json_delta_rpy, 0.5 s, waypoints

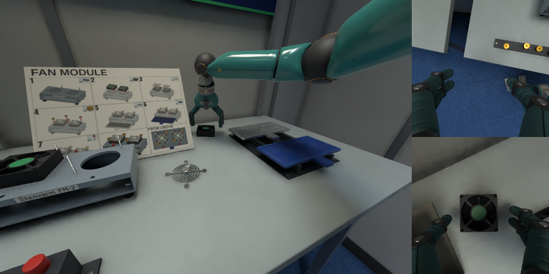R 565 -476 53, 23 -27 -93, -73 -69 1, 103, tips 0 -61 146, 12 60 146, -12 60 146. L 370 337 194, 27 8 -96, -26 -95 -15, 96, tips 0 57 145, 12 -56 147, -12 -55 147. Base. Head -46 25. Camera 172 -66 250, 63 -65 -42, -72 -70 0

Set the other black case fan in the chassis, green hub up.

{"right": {"position": {"x": 8.5, "y": -3.0, "z": -22.7}, "rotation": {"roll": 0.0, "pitch": 0.0, "yaw": -1.4}, "grip": 0.71, "thumb": {"thumb_x": 0.0, "thumb_y": 6.3, "thumb_z": 0.6}, "index": {"index_x": 0.0, "index_y": -5.2, "index_z": 0.6}, "middle": {"middle_x": 0.0, "middle_y": -5.2, "middle_z": 0.6}}, "left": {"position": {"x": -0.1, "y": 0.0, "z": -0.1}, "rotation": {"roll": -0.5, "pitch": -0.4, "yaw": 0.1}, "grip": 0.77, "thumb": {"thumb_x": 0.0, "thumb_y": 1.1, "thumb_z": 0.0}, "index": {"index_x": 0.0, "index_y": -0.6, "index_z": -0.1}, "middle": {"middle_x": 0.0, "middle_y": -0.3, "middle_z": 0.0}}, "base": {"forward": 0.1, "left": 0.4, "turn_left": 0.1}, "head": {"pan": 0.1, "tilt": 0.0}}
